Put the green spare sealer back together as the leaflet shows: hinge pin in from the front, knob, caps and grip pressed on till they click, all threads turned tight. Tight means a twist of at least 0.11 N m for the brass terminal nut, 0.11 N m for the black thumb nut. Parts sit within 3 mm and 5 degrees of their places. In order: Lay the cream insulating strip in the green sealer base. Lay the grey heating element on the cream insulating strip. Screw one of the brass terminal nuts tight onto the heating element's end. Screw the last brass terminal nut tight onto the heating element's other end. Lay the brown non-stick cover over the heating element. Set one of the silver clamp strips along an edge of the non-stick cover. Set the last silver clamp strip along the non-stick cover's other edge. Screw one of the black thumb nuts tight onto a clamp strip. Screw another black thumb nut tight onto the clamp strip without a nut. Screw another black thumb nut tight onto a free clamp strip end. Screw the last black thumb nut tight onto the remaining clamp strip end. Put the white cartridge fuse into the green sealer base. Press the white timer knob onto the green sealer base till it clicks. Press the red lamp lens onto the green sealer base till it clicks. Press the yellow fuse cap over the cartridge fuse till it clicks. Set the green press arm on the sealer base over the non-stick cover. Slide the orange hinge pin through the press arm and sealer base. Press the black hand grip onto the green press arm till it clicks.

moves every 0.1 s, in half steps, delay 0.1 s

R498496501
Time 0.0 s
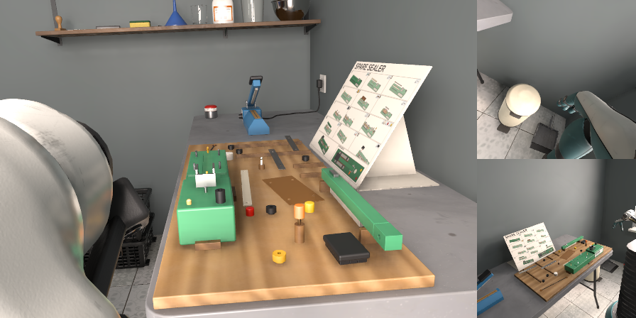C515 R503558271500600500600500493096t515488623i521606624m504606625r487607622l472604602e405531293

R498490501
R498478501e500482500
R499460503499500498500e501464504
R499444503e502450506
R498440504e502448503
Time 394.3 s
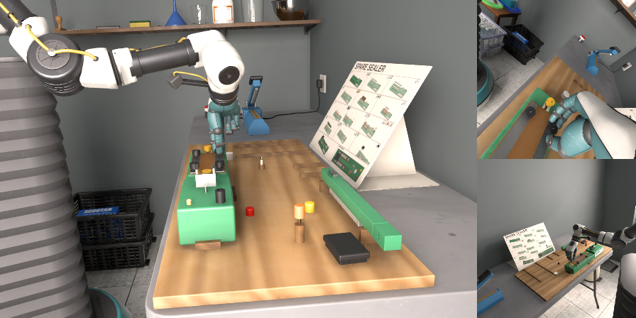C515 R487553477500600500491500600016t515530624i524563625m506559625r490541566l478540559e413500445

R497498499500556500500t501516496i499493498m500495497r500500497l501500497
R497498499500580500500m500494497
R496496501500590500500t502517494i499493498m500494497r500500497
R497496502500590500500t504519493i499491497m499492496r500500497l500500498
R496496505501588497500t504521492i498490497m499490496l501500498
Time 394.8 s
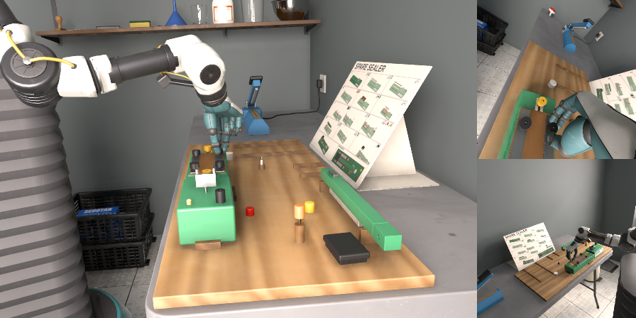C515 R487553476500600499537501593011t514534624i524562625m506558624r490541563l479540557e403505437

R496496505501590497500t505524491i498488496m499488495r500500497l501501498
R498496504501592497500t505527488i497487495m500488494r500500497l500501498
R499496506500596500500t505528487m500487493l500500498
R499496506500602500500r500501497l500500498
R499496506499608498500i498486494l500501498
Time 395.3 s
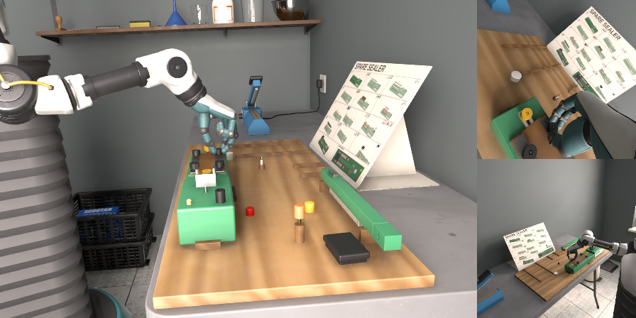C515 R486553476500600500592500539009t514535624i523561625m506558624r490540559l479540553e389514443

R499496506499612498500
R502496506499616498500
R502494506500618500500t506528487i497487495r499501499l500501499
R502494506498618501500
R503494505497618499500
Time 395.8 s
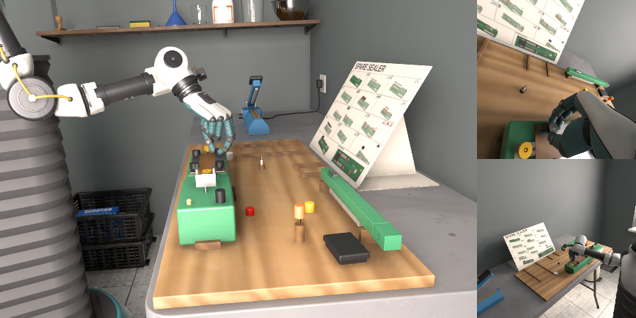C515 R486553477500600501584500445009t514534623i524561624m507558624r490542557l478542551e389518468

R503494505497618499500
R505494504499616498500
R505494504500614500500t503515495i499493498m499493497
R504494502500610500500t500499500i500499500m500499500
R503492501t500497500i500502500m500502500
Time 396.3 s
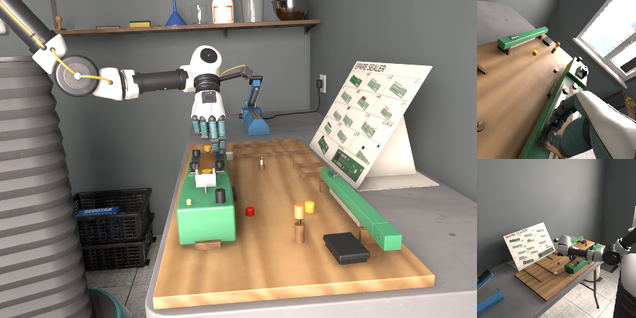C515 R486554477500600500498500400010t514534623i523561624m507558624r490542556l478542551e408506484

R503490501500484500500t501496500i500504500m501504500
R501490502500420500500t501497500i500504500
R497492502500392500500t501498500i500502500
R496494501499384498500i500498500
R496496501499384498500m500499499
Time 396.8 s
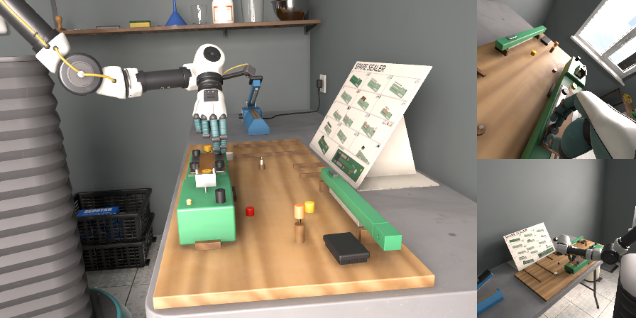C515 R487553477500600500515500401019t514530624i523565625m507563625r490542556l478542551e405508483

R497498499497384499500
R497498499500384500500t500498500i500501500m499502500r500498502l500499501
R497496499500382500500i500501500
R497496499500382500500r500498503
R498498501500386500500t501500501i501501501m500502501r500500505l501498505
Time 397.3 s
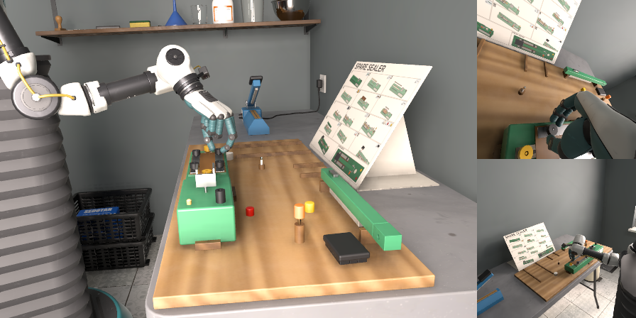C515 R487553477500600499592500461021t514528623i523564625m507564624r490540557l478541552e388518465

R498498501503392501500t501500501i501502501
R498498501503396501500r500500504l500499503
R498496501501398502500i500501500l500500502
R498498501501404502500r500500502l500500502
R500496500501410502500r500500502
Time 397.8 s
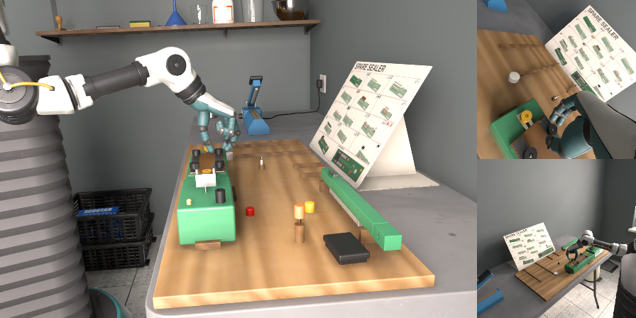C515 R487553477500600498586500552023t515528624i524566626m507566625r490540563l478540556e390513441

R500498500502412503500r500500502
R500500500502412503500r500500502l501500502
R500500500502412503500t500505500i500495500m500495500
R500498500501408502500
R498496501503426501500t500505500i500494500m500495500
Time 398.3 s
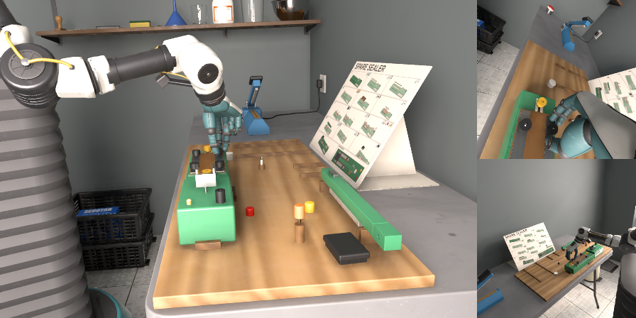C515 R487553477500600499524501597022t515528624i524565626m507565625r490540566l479539559e405504439

R497494502501460502500t500505500i500494500m500495500
Rt500500499i500499500m500495500
Rm500494500
Rt501509497i499494498m499497498
Rt502521494i498488496m499493496r500500497l500500498
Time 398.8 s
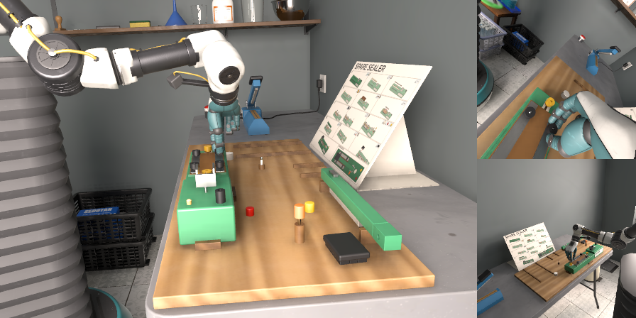C515 R487553477500600500491500600014t515530624i524561626m507558626r490540566l479539560e414500445

R497498499500526500500t503527491i498486495m499490494
R497498499499562498500r500500497l501500497
R497496499499584498500i497487495m499490495r500500497l501500497
R497496502502590499500t503527489i497485494m499488494r500500497
R497496502502590499500t504529487i496483493m499486492r500500497l500500498
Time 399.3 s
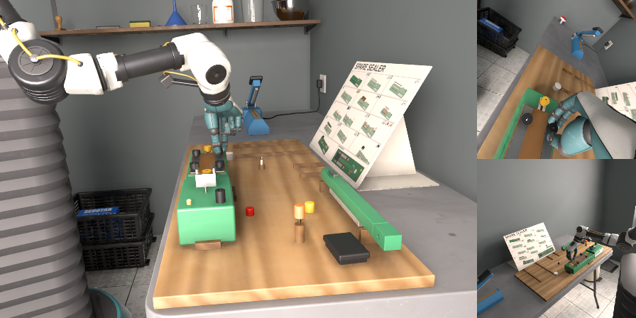C515 R487553477500600499525501597009t515534624i524559626m506558625r490540563l479539556e405504438

R498496504501588497500t504531486i496482493m500485492r500500497l500500498
R498496504499590498500l500500498
R499496503499592498500r500501497l500501498
R498496504500596500500l500501498
R498496504499602498500
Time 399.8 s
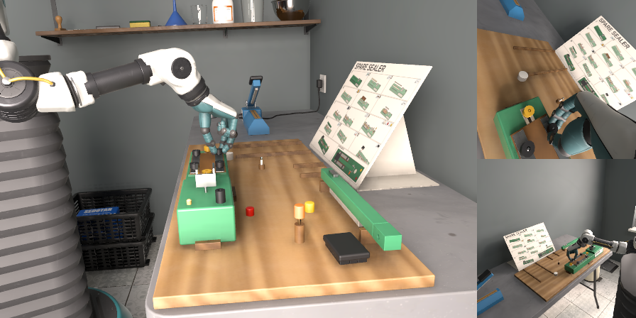C515 R487553477500600499582500557010t514534624i523559626m508558625r490540559l479540553e390513441

R498496504499610498500
R499496503499614498500t507532486r500501499l500501499
R499498503498616501500
R499496503498614501500t511532486m497483491
R499496503497596499500r499502499
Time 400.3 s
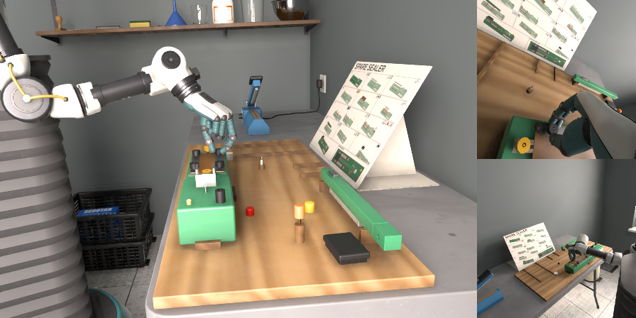C515 R487553477500600501591500459009t510534624i523558626m509559625r490541557l478541551e387518465

R498496504497568499500
R498496504498548501500t515532485i498486494m494482490
R497496502499542503500t517532485m494481489
R497496502499540503500t518532485
R499494503500538500500t518531486i497484493m502488494
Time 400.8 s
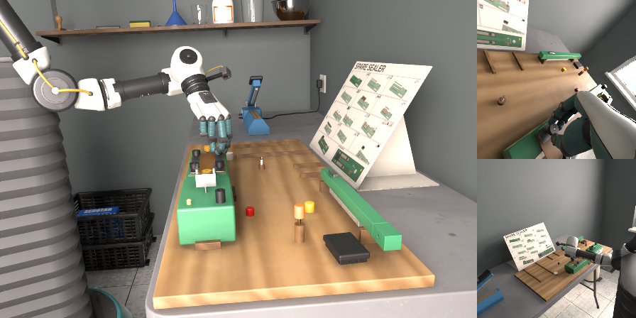C515 R487553477500600500553500415005t507536623i524557625m504556624r490543556l478542551e396514477

R498498501500498500500m498486493
hold
Rt517531485i494483492
hold
hold
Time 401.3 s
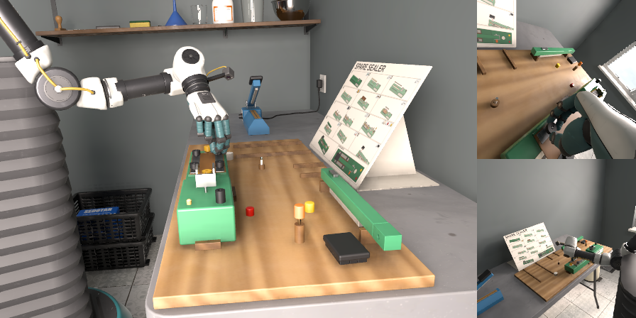C515 R486553476500600499547499412006t511536623i526558626m507555624r490543556l478542551e396514478

R501496502t514528488i495483493m498488494
Rt508513496i498492497m499495497
R501494502t500499500i501500500m500501500
Rt500498500i500503500m501503500
R501492502t500496500i500505500m501505500
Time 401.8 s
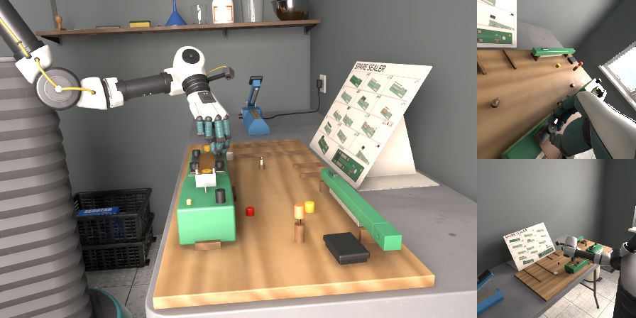C515 R486553476500600499547499412008t510535624i526559626m507556624r490543556l478542551e396514478

Rt503492500i500509500m501510500r500499502l500499501
Rt505492500i499507500m500511501r500498506l500499503
Rt506494500i498504500m499507501r500499505
Rt503499501i498500500m499502501r500499503l501499506
Rr500500502l501500503
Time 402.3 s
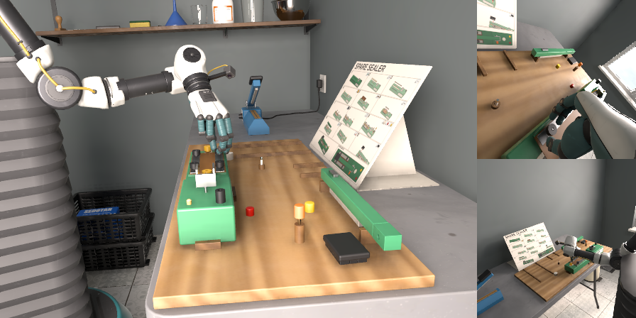C515 R486553477500600499547499412027t514525624i525568626m507568625r490541560l478541553e397513478

Rr500500502l500500503
Rt500501500r500500502l500500502
R496494501r500500502
R496480501r500500502
R498470501r500500502
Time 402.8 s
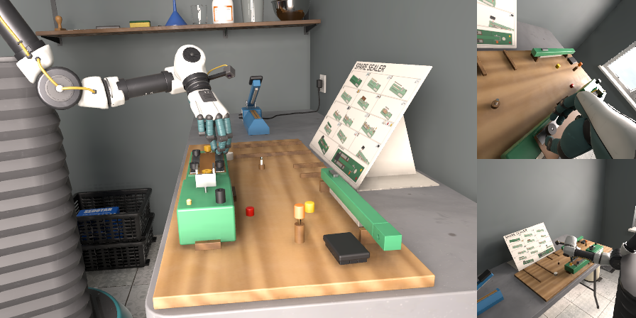C515 R486552476500600499547499412026t515526625i524567626m507567625r490541564l478540558e397514478

R499472503l501499501
R498486501
Rr500499501
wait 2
Rt500499500i500502500
Rt500491501i499511502m499492494
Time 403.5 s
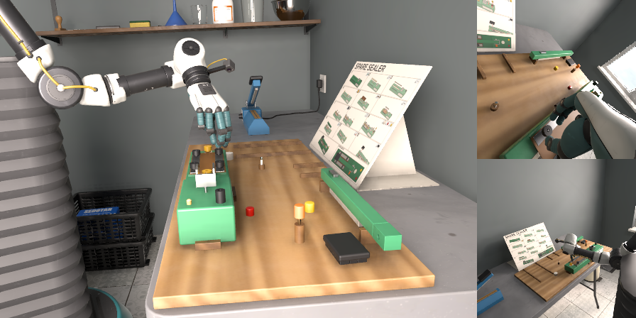C515 R486549477500600499547499412026t515526625i524567626m507567625r490540566l479539560e397513478

Rt500478502i497525502m498481478
Rt500468500i496532499m499479462
Rt500470497i493527496m501487460
Ri494516496m502495471
Rm500498489
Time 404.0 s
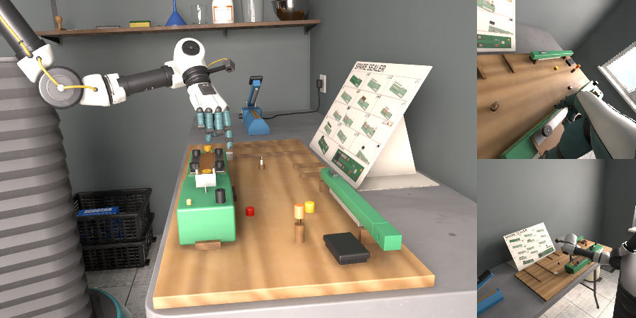C515 R486549477500600499547499412065t515493625i518602625m506545584r490540566l479539560e397513478

Rm500499494
hold
R506494505500494500500t500515501i499488502
R522488511500482500500t500517499
R548494523500466500500t500516497i500488501
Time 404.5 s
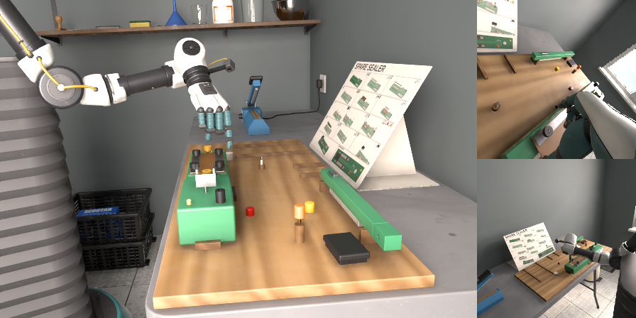C515 R487548477500600499550500413061t515495624i515599625m506544574r490540566l479539560e398513478

R574510536502452499500t500511490i500489492
R591524544502442499500t501511484i500489489
R595530546502438499500t501510486i501488483
R581532539502446499500t501511491i501490488
R555532527502458499500t501510497i502490493
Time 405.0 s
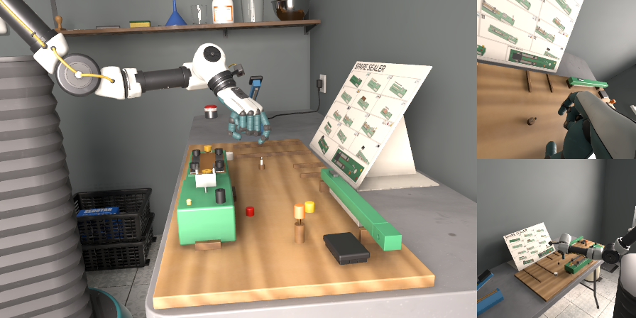C515 R507553487499600500582501443031t516516608i516579612m506544574r490540566l479539560e407507481

R529524514501472497500t501512499i501490498
R509510506i502488500
Ri501490500
Rt500503500i500495500
Ri500499500
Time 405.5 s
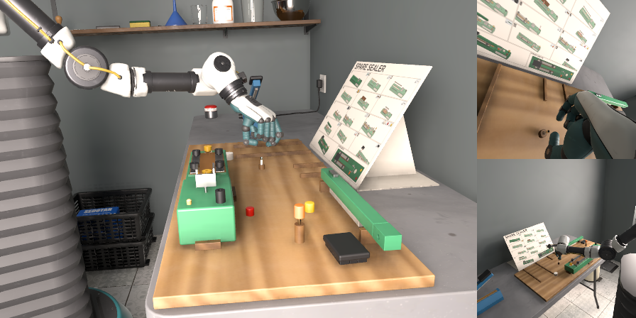C515 R513558490500600500591500458009t517529606i518564608m506544574r490540566l479539560e412503482

Rt500498499i501495498m500500499r500500499l500500499
Rt501504497i502489495m500500497r500500497l500500498
Rt500501500i500499500m500500501r500500501l500500501
Rt500502500i500499500m500500501r500500501l500500501
Rt500500502i499505503m500500502
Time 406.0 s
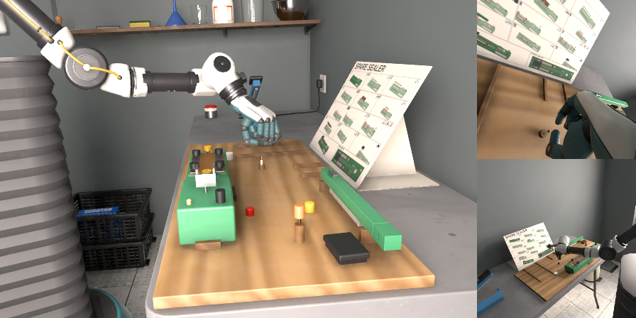C515 R513558490500600500590500457003t518532605i519557605m506544572r490540564l479539558e412503482

R497502499m500500501
R497516499
R498528497
R498534497500498500500
R496532498
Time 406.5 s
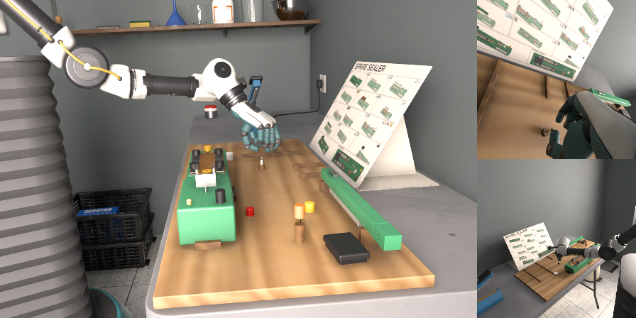C515 R513563489500600500591500458005t518532607i518561608m506544574r490540566l478539560e412503482

R496524498
R497514499
hold
R497498502
hold
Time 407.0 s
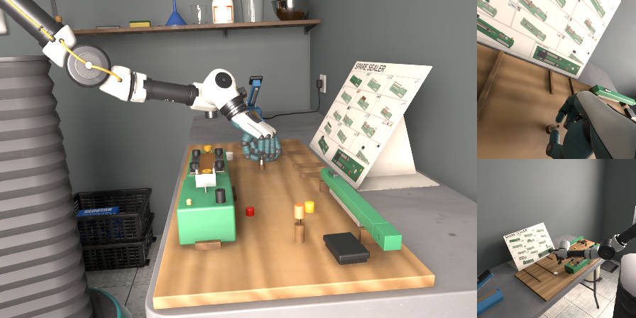C515 R513568489500600500591500458005t518532607i518561608m506544574r490540566l478539560e413502482

Rt500505500i501495500
hold
Ri500495500
Ri500495500
Rt500501500i500495500
Rt500498500i500499500
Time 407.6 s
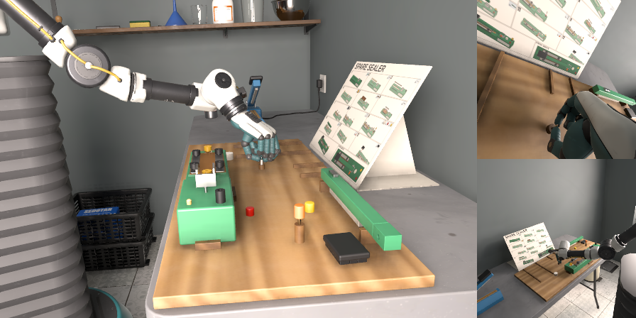C515 R513568489500600500591500458000t518537607i519556608m506543574r490540566l478539560e413503482

Rt500500498i500499498m500500499l501500499
Rt501503497i501497497m500500497r500500497l501500497
Rt501504497i501496497
Rt501505498i501495498m500500497r500500497
Rm500500497r500500497l501501497
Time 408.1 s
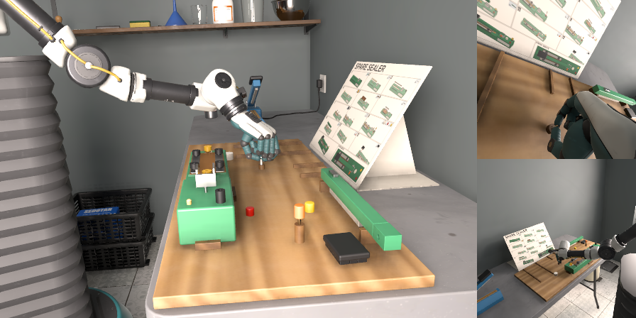C515 R513568489500600500591500458000t518536605i519554607m506544572r490540563l479539557e413503482

Rm500500497
Rm500500497r500500497
Rm500500497r500501497l500500498
Rm500500497l500500498
hold
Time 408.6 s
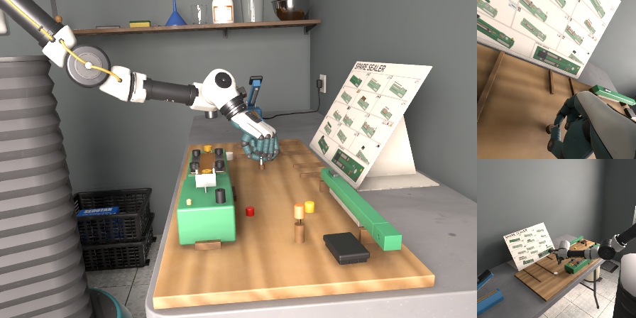C515 R513568489500600500591500458000t518537605i519554607m506544567r490540559l479540554e413503482

R497494499m500500497r500501498l500501498
hold
hold
Ri501495498m500501498r500501499l500501499
hold
hold
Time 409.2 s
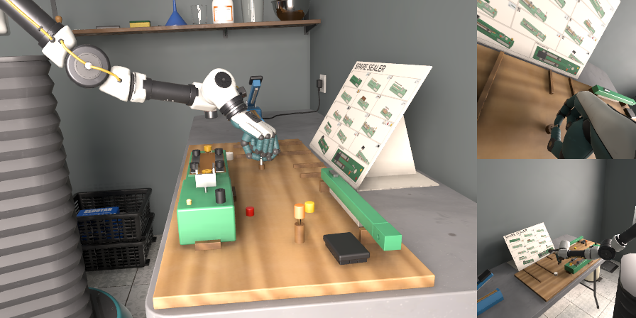C515 R513568489500600500591500458000t518537606i519554607m506544563r490542557l479541551e413503482

R498486501r499501499
R498472501
R498464501
R496466501
R494466495500502500500
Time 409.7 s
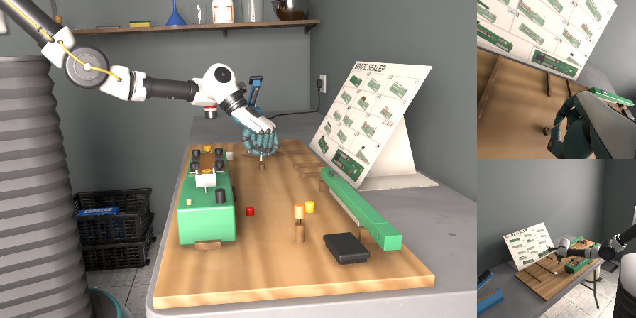C515 R513565489500600500591500458000t518537606i520553608m506545562r490543556l478542551e412503482

R494464485500504500500
R489464456500510500500
R480468422500516500500
R468472391500522500500
R465474376500524500500
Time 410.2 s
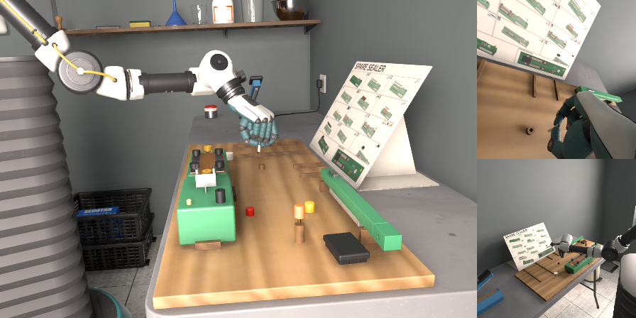C515 R511556480500600500588500452000t518537606i520553608m506545562r490543556l478542551e410506475

R464474371500524500500
R466474370500524500500
R465474369498524501500
R465476369498524501500
R464476371501524502500
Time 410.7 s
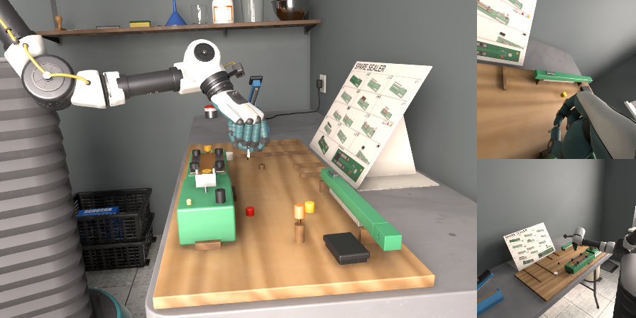C515 R503550447500600500576500435000t518537606i520553608m506545562r490543556l478542551e404509450

R463474370500526500500
R465474369498526501500
R466474370498524501500
R466474373500524500500
R466476377500524500500
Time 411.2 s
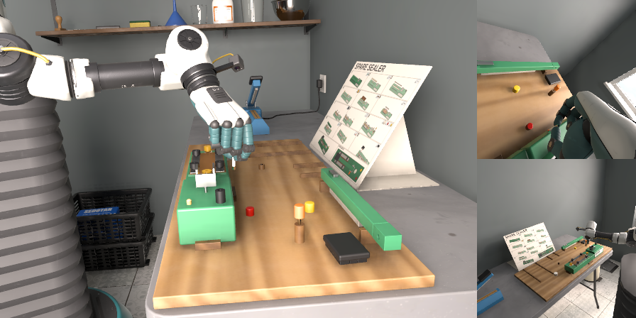C515 R495545414500600500560500420000t518537606i520553608m506545562r490543556l478542551e399499423

R473490402500520500500
R481502430498514501500
R489508466498508501500
R495502489
hold
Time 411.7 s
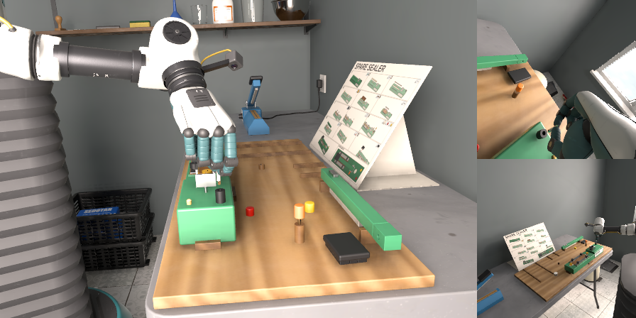C515 R490544391500600500547500412000t518537606i520553608m506545562r490543556l478542551e396488409

R498496501500500500500
hold
hold
R499498503
R500500507498500497500
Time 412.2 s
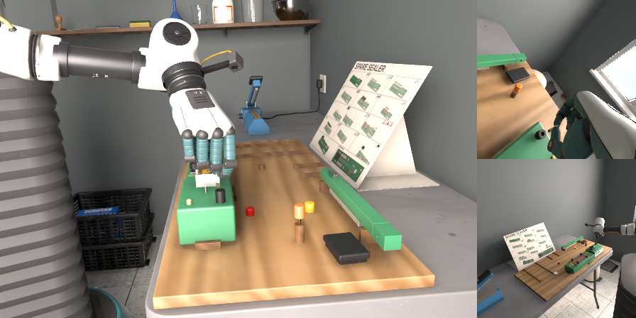C515 R490544391500600500547500412000t518537606i520553608m506545562r490543556l478542551e396488408

R499500513497500495500
R500500514497500495500
R501500512497500495500
R501504509
R499506506
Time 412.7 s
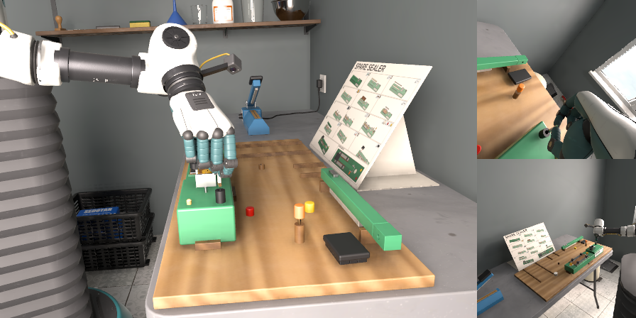C515 R490545393502600498547497412000t518537606i520553608m506545562r490543556l478542551e395490410

R498508504
R498508501t501505499i501495497
R498508501
R498496501
R497494502
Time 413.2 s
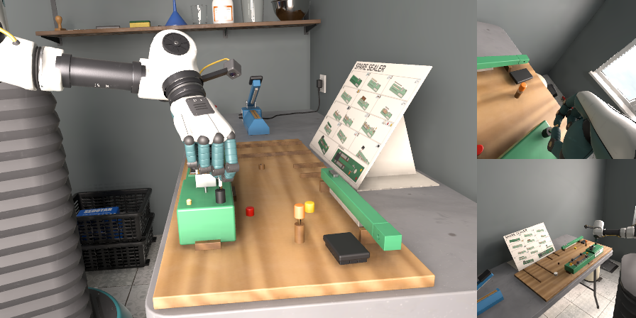C515 R490547394504600498547496412000t518537606i520553607m506545562r490543556l478542551e395492412

hold
hold
hold
hold
R499490498
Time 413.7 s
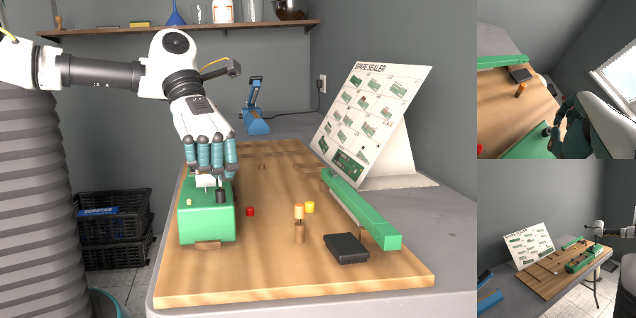C515 R490547394503600498547496412000t518537606i520553607m506545562r490543556l478542551e395491411

R498484497
R496482491
R495486489
R496490491
R496494498
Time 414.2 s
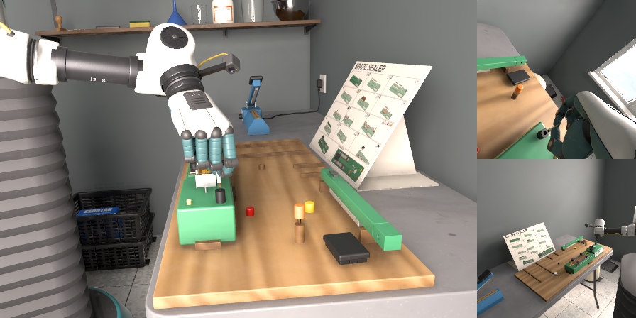C515 R490544392503600498547496412000t518537606i520553608m506545562r490543556l478542551e394488408

hold
hold
hold
R499496503
R500498507
R501502512
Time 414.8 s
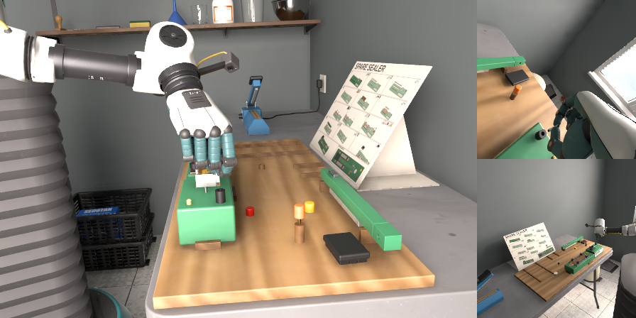C515 R489544391503600498547496412000t518537606i520553608m506545562r490543556l478542551e394488408

R501502512
R501502509
R500504507
R499506506
R499508503
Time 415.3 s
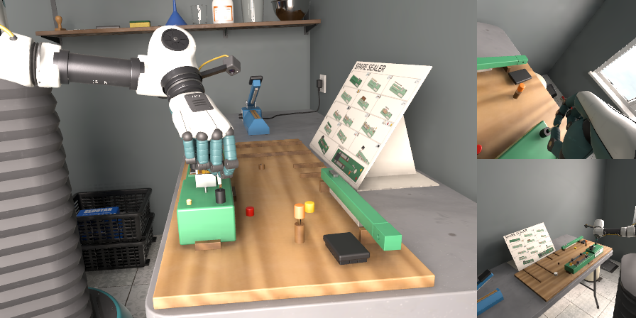C515 R490546393503600498547496412000t518537606i520553608m506545562r490543556l478542551e395490410

R499508503
R498508501
R498508501
R498508501
R499508503
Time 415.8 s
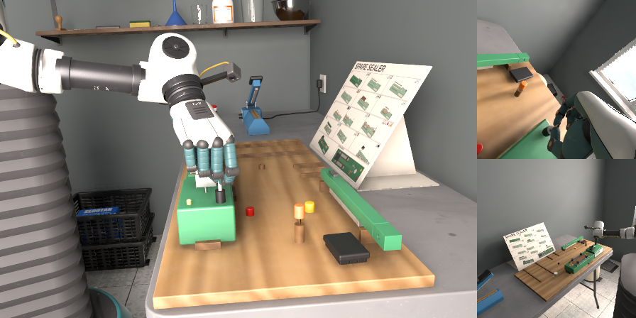C515 R490549393503600498547496412000t518537606i520553608m506545562r490543556l478542551e395492412

R498508501t502505497i500495497
R498504501
hold
hold
hold
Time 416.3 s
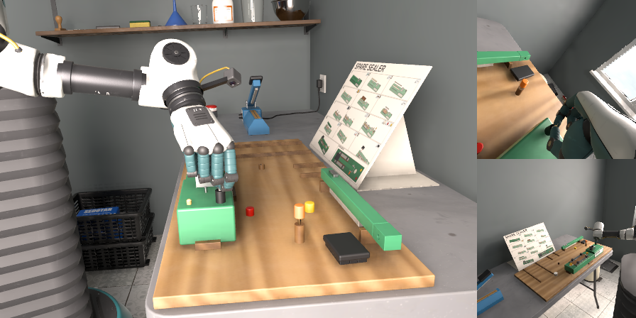C515 R490551393503600498547496412000t519537606i520553607m506545562r490543556l478542551e395494413

hold
hold
R499496503
hold
hold
hold
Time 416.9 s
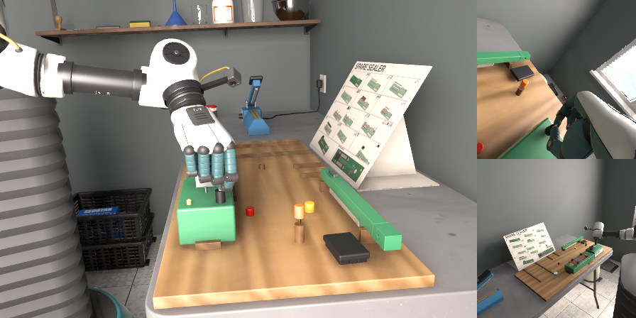C515 R490551393503600498547496412000t519537606i520553607m506545562r490543556l478542551e395494413

Rt500502499i500497499
Rt500501500i500499500
Rt500498500i500502500
Rt500496500i500504499
Rt500493500i499509499m500499503r500499502l500499501
Rt499494501i499508500m500499507r501497503l501497503
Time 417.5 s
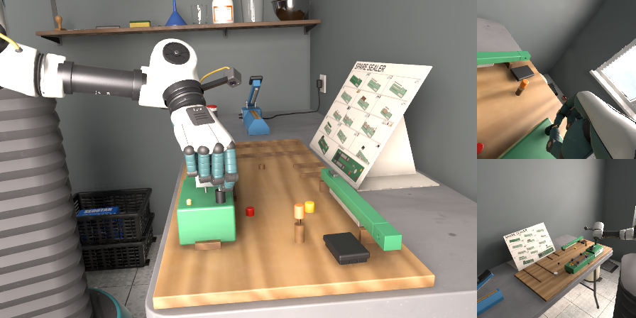C515 R490551393503600498547496412000t519535606i519555608m506545562r490543556l478542551e395494413

Rt499499500m500499509r500498506l501498505
Ri499501501m500499507r500499504
Rm500500505r500500503
Rt499500500r500500502l500501503
Rt499500500r500500502
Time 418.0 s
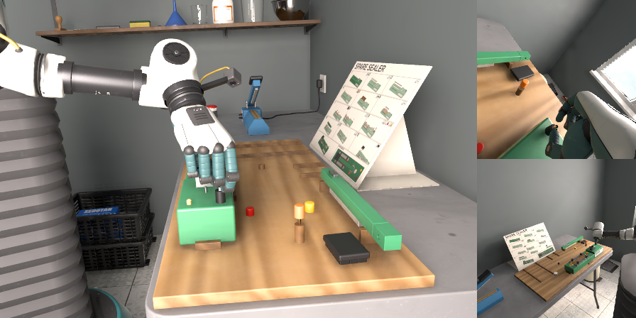C515 R490551393503600498547496412006t518531606i518563608m506543572r490540562l479539556e395494413

Rm500500501r500500502
Rr500500502l500500501
Rr500500502
Rr500500502l500499501
R499494503
R499482503
R499472503
